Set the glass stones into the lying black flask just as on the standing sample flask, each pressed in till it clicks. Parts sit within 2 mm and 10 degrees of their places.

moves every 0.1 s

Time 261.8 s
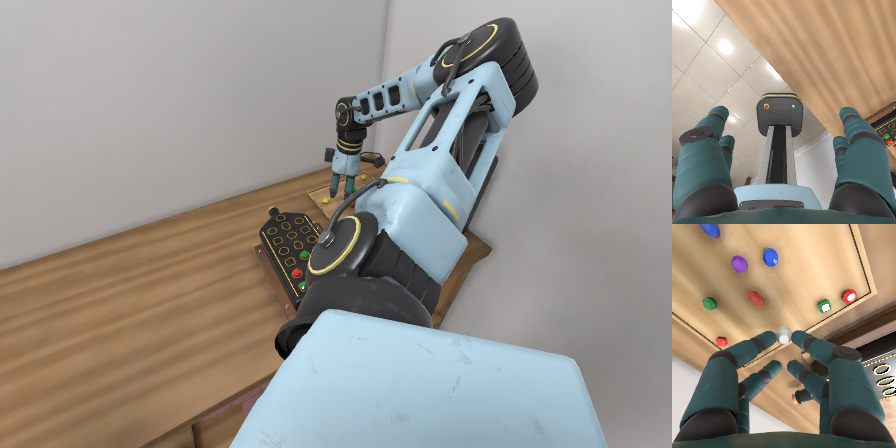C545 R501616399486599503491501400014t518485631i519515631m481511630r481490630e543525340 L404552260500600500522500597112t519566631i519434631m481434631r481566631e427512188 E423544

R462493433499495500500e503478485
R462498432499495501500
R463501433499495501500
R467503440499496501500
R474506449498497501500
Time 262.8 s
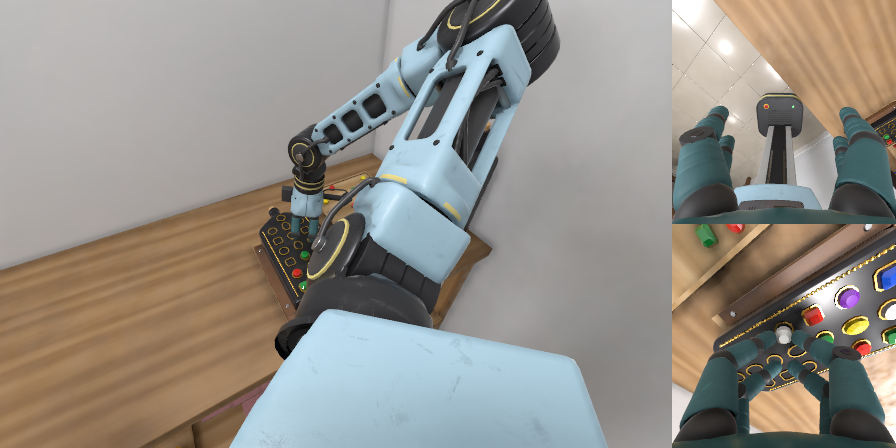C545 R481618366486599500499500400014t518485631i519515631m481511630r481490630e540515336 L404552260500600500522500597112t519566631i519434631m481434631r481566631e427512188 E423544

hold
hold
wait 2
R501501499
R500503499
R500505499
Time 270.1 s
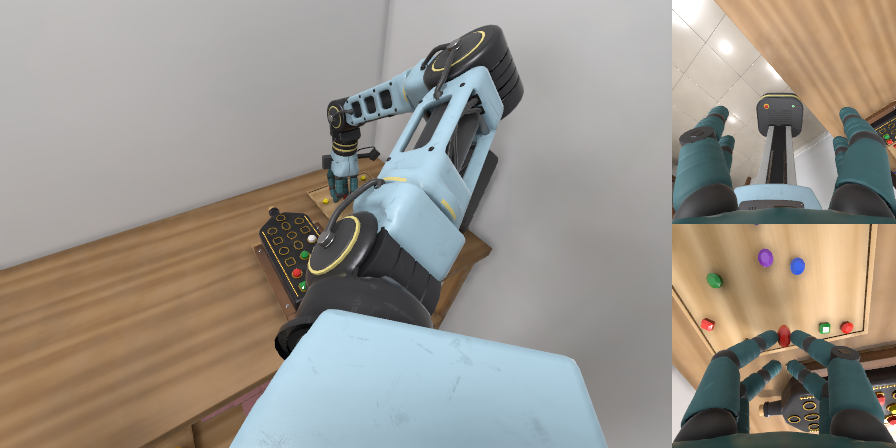C545 R501618400495600500523501403012t519486631i519514631m481511630r481489630e541529343 L404552260500600500522500597112t519566631i519434631m481434631r481566631e427512188 E423544

R467485459499547501500i500496499m500501500r500499500
R467492457499547501500t500503499i500495498m500499500r500501500e494477491
R466496454499547501500e491478493
R465499453499548501500e487479495
R465500452499548501500e482479497
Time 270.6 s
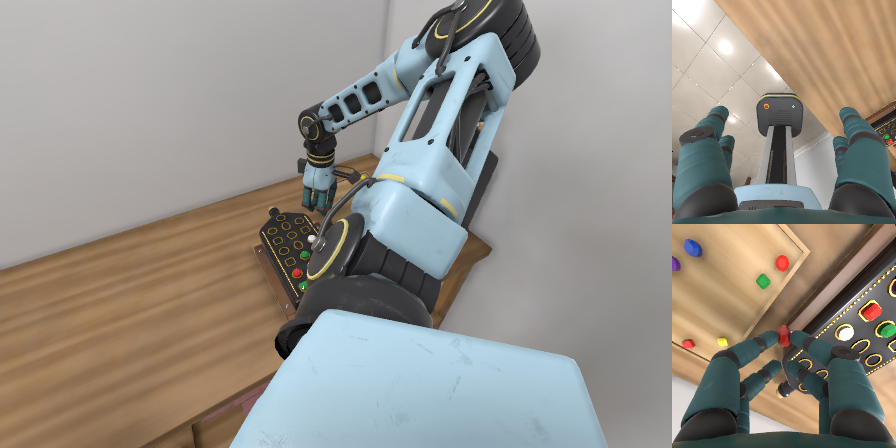C545 R488615383496600503460501408011t519487631i519514631m481510630r481489630e539518339 L404552260500600500522500597112t519566631i519434631m481434631r481566631e427512188 E423544

R466501452499548501500e478480498
R467502452499547501500e476481499
R472504456499542501500
R478506463499535501500
R486508476499523501500
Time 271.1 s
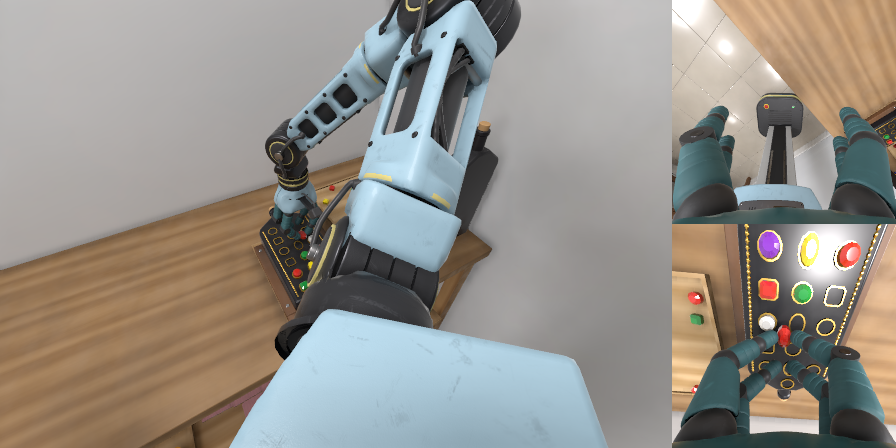C544 R477617367497600505417501445011t519487631i519514631m481510630r481490630e530511338 L405552260500600500522500597112t519566631i519434631m481434631r481566631e427512188 E423544

R492508488
R497506496
hold
hold
hold
hold
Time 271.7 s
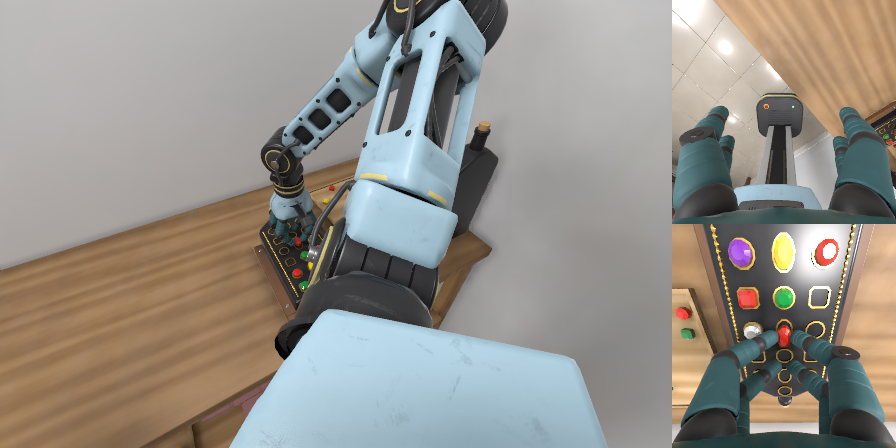C544 R475619365497600504413500451011t519487631i519514631m481510630r481490630e527511339 L405552260500600500522500597112t519566631i519434631m481434631r481566631e427512188 E423544

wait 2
R501501498
R501503497
R501505497
R501505498t500502499i500496499
R501504499t500501500i500499500
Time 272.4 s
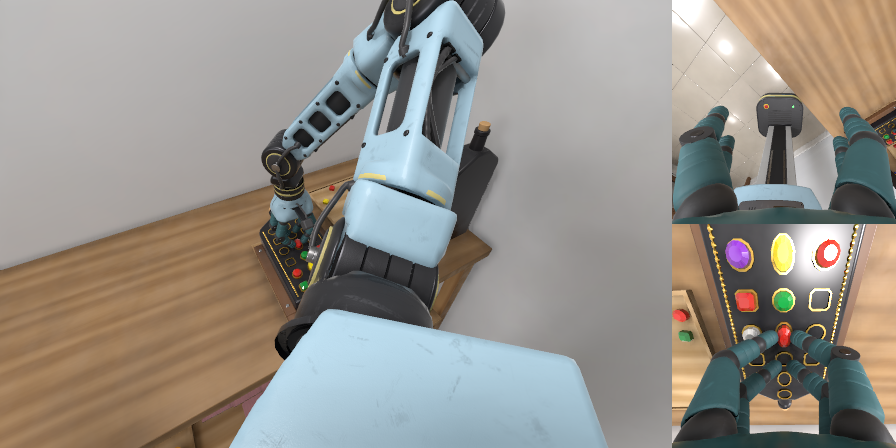C544 R475620365497600504413500451011t519487631i519514631m481510630r481490630e526511340 L405552260500600500522500597112t519566631i519434631m481434631r481566631e427512188 E423544

Rt500499500i500501500m500501500r500499500
Rt500497500i500503500m500503500r500497500
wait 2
Ri500500499m500503501r500497501
Ri500499500m500503501r500497501
Rm500503501
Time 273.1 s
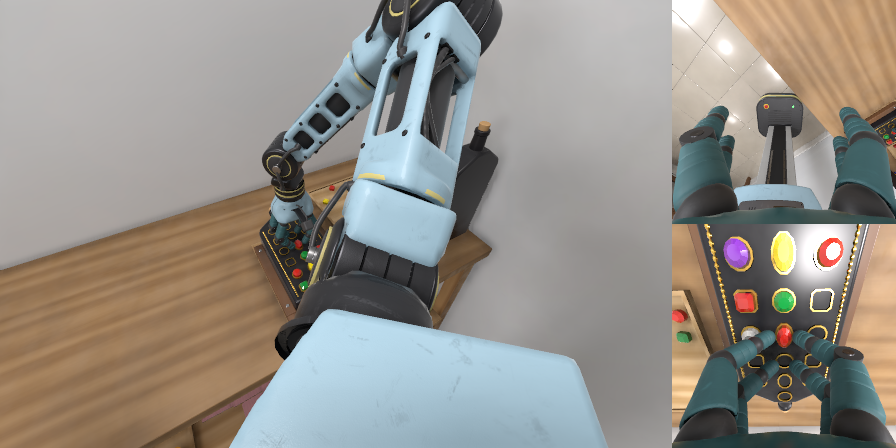C544 R475621365497600504413500451017t519483631i519516631m481515631r481485631e526511340 L405552260500600500522500597112t519566631i519434631m481434631r481566631e427512188 E423544

hold
hold
R500493499m500501500r500499500
R500487500t500505500i500495500m500495500r500505500
R500487500m500495500
Rt500505500i500494500
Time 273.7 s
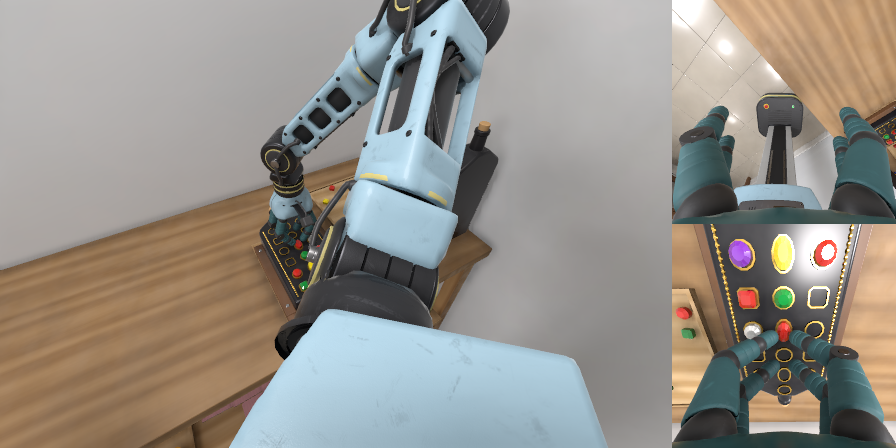C544 R475618365497600505413500451009t519487631i519513631m481512631r481488631e527510339 L405552260500600500522500597112t519566631i519434631m481434631r481566631e427512188 E423544

Rt500505500i500494500m500495500r500505500
Rt500505500i500494500m500495500r500505500
Rt500505500i500494500m500495500
R501500499t500505500m500495500r500505500
R501506499t500504498i500493497m500494498r500506498
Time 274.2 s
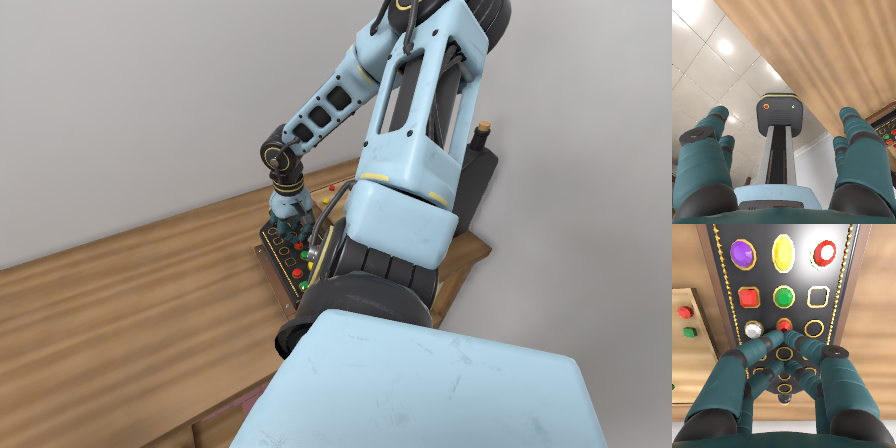C544 R475618365497600504413500451000t519493632i519507632m481507631r481493631e527510339 L405552260500600500522500597112t519566631i519434631m481434631r481566631e427512188 E423544

R501512499t500514493i500479489m500480490r500520490
R501512499t500509496i500486493m500487494r500513494
hold
Rt500506498i500490496m500492496r500508496
hold
